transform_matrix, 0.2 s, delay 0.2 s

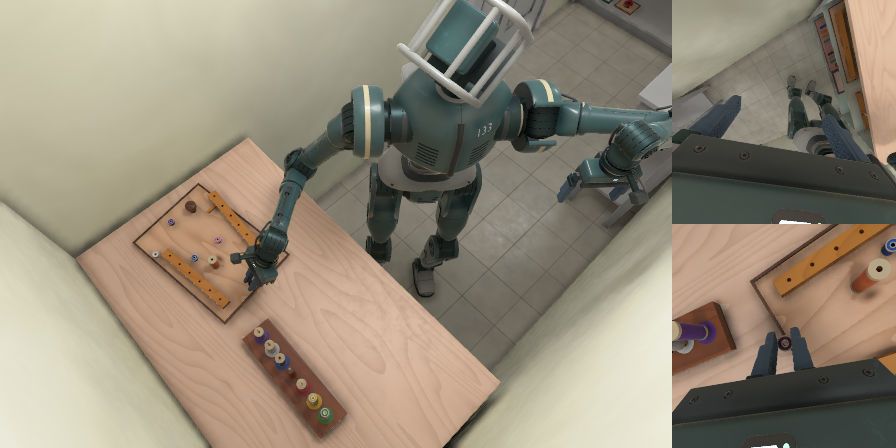R 334 -554 76, 24 -44 -87, -88 -48 0, 19. L 289 279 455, 0 0 -100, 0 -100 0, 110. Base. Camera 828 -302 1421, -45 0 -89, 3 100 -1
right matrix: 0.417 -0.877 0.240 0.334 -0.759 -0.481 -0.439 -0.554 0.501 0.001 -0.866 0.076; gripper: 0.019
left matrix: 1.000 0.001 0.001 0.289 0.001 -1.000 0.002 0.279 0.001 -0.002 -1.000 0.455; gripper: 0.110
base: 0.000 0.000 0.000

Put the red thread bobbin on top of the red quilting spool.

right matrix: 0.421 -0.875 0.241 0.422 -0.757 -0.485 -0.438 -0.510 0.499 0.002 -0.866 0.103; gripper: 0.016
left matrix: 1.000 0.001 0.000 0.289 0.001 -1.000 0.002 0.279 0.000 -0.002 -1.000 0.455
